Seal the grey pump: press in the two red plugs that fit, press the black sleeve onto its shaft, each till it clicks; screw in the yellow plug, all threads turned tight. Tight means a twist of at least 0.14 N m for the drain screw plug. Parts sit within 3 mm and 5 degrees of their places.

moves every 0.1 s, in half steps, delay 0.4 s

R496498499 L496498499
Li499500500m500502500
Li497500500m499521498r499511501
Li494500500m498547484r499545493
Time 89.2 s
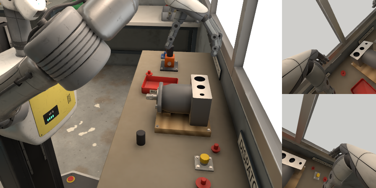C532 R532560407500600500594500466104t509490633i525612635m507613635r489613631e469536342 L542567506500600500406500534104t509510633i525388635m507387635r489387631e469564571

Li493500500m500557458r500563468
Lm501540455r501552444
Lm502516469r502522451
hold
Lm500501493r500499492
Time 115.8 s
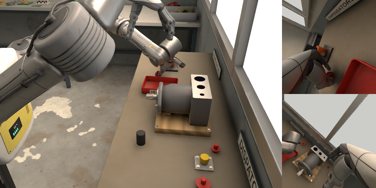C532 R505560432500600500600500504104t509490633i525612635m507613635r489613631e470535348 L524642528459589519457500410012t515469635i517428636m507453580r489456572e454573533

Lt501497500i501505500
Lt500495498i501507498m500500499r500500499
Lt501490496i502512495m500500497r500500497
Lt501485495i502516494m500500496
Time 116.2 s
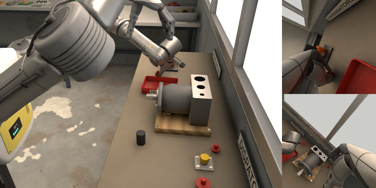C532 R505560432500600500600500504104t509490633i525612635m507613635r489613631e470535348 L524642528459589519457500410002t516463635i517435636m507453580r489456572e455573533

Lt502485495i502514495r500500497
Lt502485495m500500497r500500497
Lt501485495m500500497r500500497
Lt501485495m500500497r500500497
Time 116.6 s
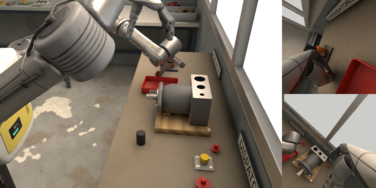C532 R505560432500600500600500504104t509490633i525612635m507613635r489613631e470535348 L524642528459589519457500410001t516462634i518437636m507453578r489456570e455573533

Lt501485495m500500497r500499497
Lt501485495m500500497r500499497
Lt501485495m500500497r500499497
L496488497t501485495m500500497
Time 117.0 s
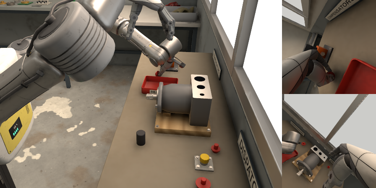C532 R505560432500600500600500504104t509490633i525612635m507613635r489613631e470535348 L524642528459589519457500410000t517462634i517437636m507453575r489456566e455573533

L496472497t501485495m500500497r500499498
L498460500497500493500
L498460500493500484500t501485495m500499498r500499499
L496468501489500475500
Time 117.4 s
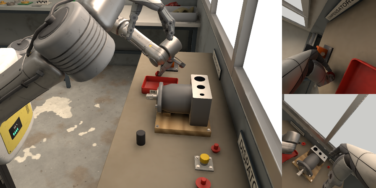C532 R505560432500600500600500504104t509490633i525612635m507613635r489613631e470535348 L524642528459589519457500410000t517462634i517437636m507453571r489455562e455573533

L496482501484500468500
L495492503483500466500
L496494501483500466500
L496494501485498466500
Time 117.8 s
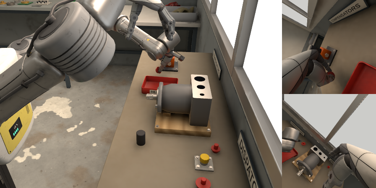C532 R505560432500600500600500504104t509490633i525612635m507613635r489613631e470535348 L524635528466593517457500410001t517462634i517437636m507452568r489454560e452570535

L496494501485498466500
L496496501484500468500
L496496501484500468500
L494498501486500470500
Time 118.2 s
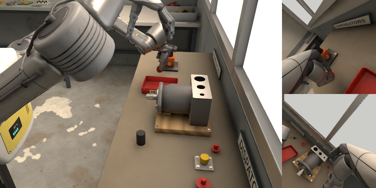C532 R505560432500600500600500504104t509490633i525612635m507613635r489613631e470535348 L524634528489599505457500410001t517462634i517437636m507452568r489454560e441570544

L496496501486500470500e459504522
L496496499487500473500
L496498499487500475500
L496498499487500475500
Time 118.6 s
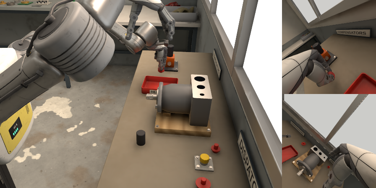C532 R505560432500600500600500504104t509490633i525612635m507613635r489613631e470535348 L525633528512599495458500409001t517462634i517437636m507452568r489454560e431571551

L496498501488500477500
L496498501490500480500
L498498500490500480500
L498498500492500480500
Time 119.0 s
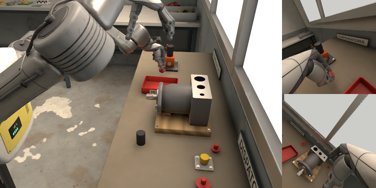C532 R505560432500600500600500504104t509490633i525612635m507613635r489613631e470535348 L525633528531594486458500409001t517462634i517437636m507452568r489454560e422572555

L498498502492500482500
L498498500493500484500
L496502499493500484500
L496508499495500487500
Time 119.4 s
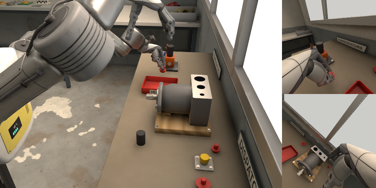C532 R505560432500600500600500504104t509490633i525612635m507613635r489613631e470535348 L526633528545587479458500409001t517462634i517437636m507452568r489454560e416573558

L496520499496502491500
L498526498497502495500
L498526498498500498500
L498522498
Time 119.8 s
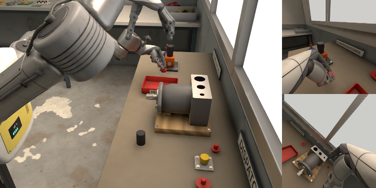C532 R505560432500600500600500504104t509490633i525612635m507613635r489613631e470535348 L526633529554580475458500409001t517462634i517437636m507452568r489454560e411574559

L498518498
L498512500
L498508500e507498497
Le507498497
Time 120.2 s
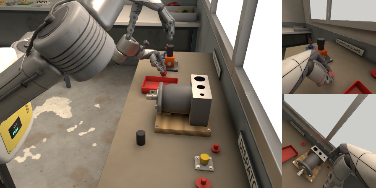C532 R505560432500600500600500504104t509490633i525612635m507613635r489613631e470535348 L526638529557578473457500410001t517462634i517437636m507452568r489454560e411577560

L498500498
Lt501493498i501507498
Lt500501500i500501500
Li500499500
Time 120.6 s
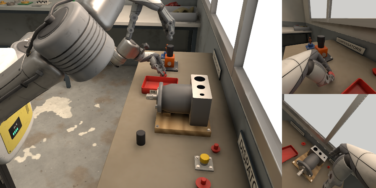C532 R505560432500600500600500504104t509490633i525612635m507613635r489613631e470535348 L526641529557578473457500409001t517462634i517437636m507452568r489454560e412578560

Lt500501500
Lt500501500i500499500
hold
Lt499506500i499495499m500500501r500500501
Lt498510500i499491499m500500502r500502505
Lt498514500i499490500m500501508r500501506
Lt498509500m500501505r500501506
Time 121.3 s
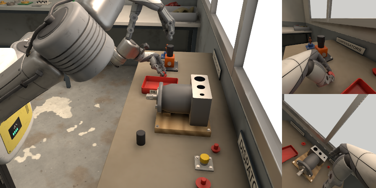C532 R505560432500600500600500504104t509490633i525612635m507613635r489613631e470535348 L526641529557578473458500409003t516463634i517435636m507452568r489454560e412578560

Lt500502500i500498500m500503505r500501506
Lt500498500m500502504
Li500501500m500501504
Lr500500501
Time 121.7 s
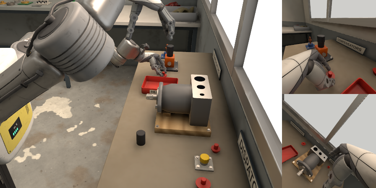C532 R505560432500600500600500504104t509490633i525612635m507613635r489613631e470535348 L526642529557578473458500409019t514474634i516426636m507453573r489455566e412578560

L496490501m500499502
L489478502
L483464505
L478456506m500499501
L478456508
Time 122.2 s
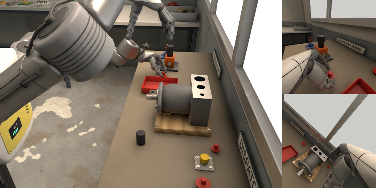C532 R505560432500600500600500504104t509490633i525612635m507613635r489613631e470535348 L526641529557578473458500409018t515474634i516425636m507455578r489456571e412578560

L482460507
L487468503
L491478502
L494486501
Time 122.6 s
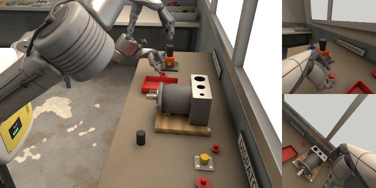C532 R505560432500600500600500504104t509490633i525612635m507613635r489613631e470535348 L523635530557578474458500409018t515474634i516425636m507454579r489456571e408575560

hold
hold
hold
R497518485508498502500t500503501i500497501m500497500r500497500 L500496498503504505500t501497500i500504500
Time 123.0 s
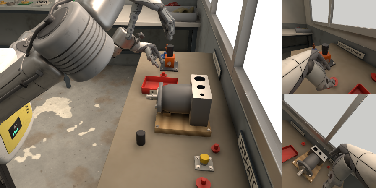C532 R505560432500600500600500504104t509490633i525612635m507613635r489613631e470535348 L521629531557578473458500409018t515474634i516425636m507453580r489456571e403572561

R496540471516494501500t501507501i500493501m500493500r500493500 L501492496508508510500t500498500
R496564452526492503500t501509500i500490500m500490500r500490500 L506488493513512517500t501493499i501508498m500500499r500500499
R495578444531490507500t502510500i500490499m500489500r500490500 L508486491516514522500t500499500i500501500m499500501r500500501
R494588440533490507500t502509500i500491499m500490500r500490500 L512488492519516524500t500498499i500503499m499500500r500501500
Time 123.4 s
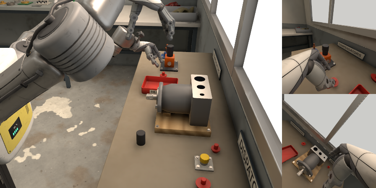C532 R505560432500600500600500504104t509490633i525612635m507613635r489613631e470535348 L520628531557578473458500409018t515474634i516425636m507453580r489456571e403572561

R494590440535490507500t502510500i500491500m500490500r500490500 L512490492519518524500t500494498i500507498m500499498r500500498
R492592439535488507500t502510500i500491500m500490500r500489500 L512492492519518524500t500501500i499498500m500499500r500500501
R492592439535488507500t502510500i500490500m500489500r500489500 L512492492519516524500t499502501r500500501
R494592440535488507500t502510500i500490500m500489500r500489500 L512492492519516524500m500500502e546490483
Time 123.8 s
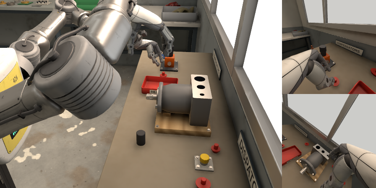C532 R504572425497599516600501510085t510500634i525601635m506602635r489602631e474547331 L521627531546586476450502413010t515469634i517431635m507454579r489456571e406571560

R496588442533490507500t500503500i500497500m500499500r500495500 L512494492518516522500
R495580446529490506500t501520497i499489499m500495499r500496500 L512494492516514520500
R495572454527492506500t500499500i500498500m500497500 L509494494514512519500
R496562460523494505500t500499500i500498500m500496500 L508496493513510517500
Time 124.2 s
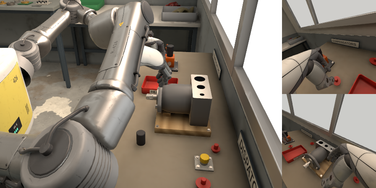C532 R503591414491592539598502518060t512513634i525589635m506589635r489589631e473569306 L523626530527595484440503420011t515469633i516431635m507453579r489457571e413570558

R497552467520494504500t499495501 L505496495510508512500
R497542473518494504500 L505496497508508510500
R498534479514496503500 L503496496507506508500
R497524485510498502500 L503496496505504505500
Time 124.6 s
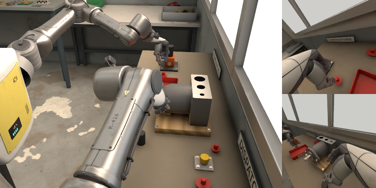C532 R502608404484581557597501525038t515526633i524579635m506582635r489582631e463589287 L525626529510599493431502428013t515470634i516429635m507453580r489457571e421568554

R498514489506498501500 L500498498503502505500
R497508495
L498498500
hold
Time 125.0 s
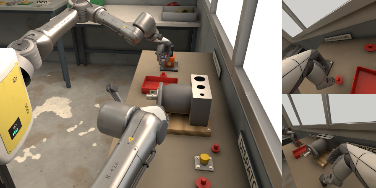C532 R501617399480573566596500529043t514521634i524580635m506581635r489581631e455600279 L526626528502600498427500432013t515470634i516429635m507453580r489457571e426567552

R498498500
hold
hold
hold
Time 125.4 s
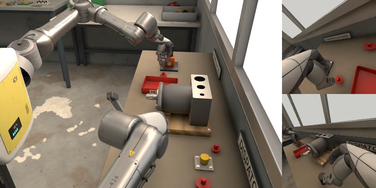C532 R501619397479571567595500530043t514521634i524580635m506581635r489581631e453603278 L527626528500600500426500432013t515470634i516429635m507453580r489457571e427567552

R496496499
hold
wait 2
L498516498
L498536498
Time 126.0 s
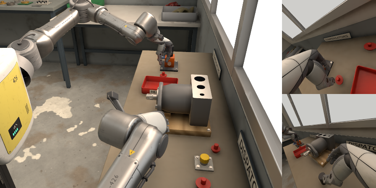C532 R501619397479571567595500530043t514521634i524580635m506581635r489581631e453602278 L527626529500600500426500432013t515470634i516429635m507453580r489457571e427567552

L498548500
L498546500
L498540500
L498534500t500499500i500501500
L498524500t501496500i501504500
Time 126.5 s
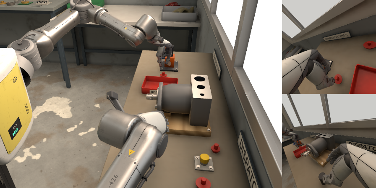C532 R501619397479571567595500530043t514521634i524580635m506581635r489581631e453602278 L527629528500600500426500433013t515470634i516429635m507453580r489457571e427569552

L496516499e507502497
Lt500496500i500504500
Lt501497500i500503500
L498498500t500497500i500504500
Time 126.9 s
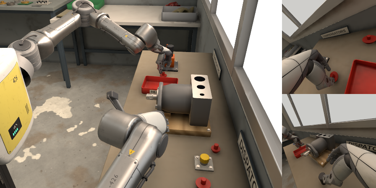C532 R501619397479571567595500530043t514521634i524580635m506581635r489581631e453602278 L527638528500600500426500433012t515470634i516429635m507453580r489457571e428572552

Lt500497500i500504500
Lt500497500i500504500
Lt500497499i500503499
Lt501490496i502510496m500500497r500500497
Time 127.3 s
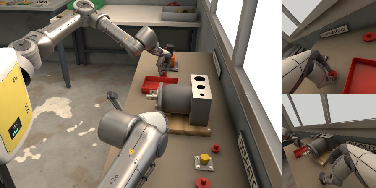C532 R501619397479571567595500530043t514521634i524580635m506581635r489581631e453602278 L527640528500600500426500433005t516465634i517434635m507453580r489457571e429572552

Lt502482494i503517493
L498498500t501482493i503517493m500500496r500500497
L500498502t501482494m500500497r500500497
Lt501482494i503517493m500500497r500500497
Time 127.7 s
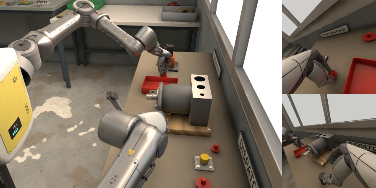C532 R501619397479571567595500530043t514521634i524580635m506581635r489581631e453602278 L527640528500600500426500433002t516463634i517437635m507453580r489457571e429572552

L498498500t501483494m500500497r500500497
Lt501482494m500500497r500499497
Lt501482494m500500497r500499497
L498488500t501482494m500500497r500499497
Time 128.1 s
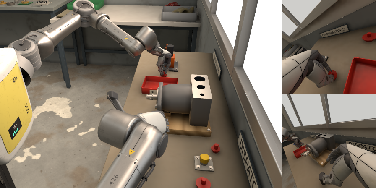C532 R501619397479571567595500530043t514521634i524580635m506581635r489581631e453602278 L527641529500600500426500432001t517462633i517438635m507452576r489457567e429572552

L498468500t501482493m500500497
L500444492500504500500t501483493m500500497r500499498
L503424478500510500500t501483494m500499497
L510416459500516500500t501483494r500498499
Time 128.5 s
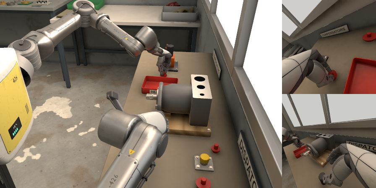C532 R501619397479571567595500530043t514521634i524580635m506581635r489581631e453602278 L527641529500600500426500432001t517462634i517438635m507452572r489456563e429572552

L517418438500522500500t501483494
L520426422502526500500t501483494e532472474
L522436413502526500500t501482494e539474469
L526444405500526500500t501482494e544478466
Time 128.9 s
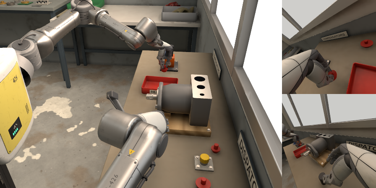C532 R501619397479571567595500530043t514521634i524580635m506581635r489581631e453602278 L527629526500600500423500436001t517462633i517438635m507451568r489455561e428569552

L526448403498528500500t501482494
L526450405498528500500t501483494
L526448405500528500500t501483494
L524450403500526498500t501482494
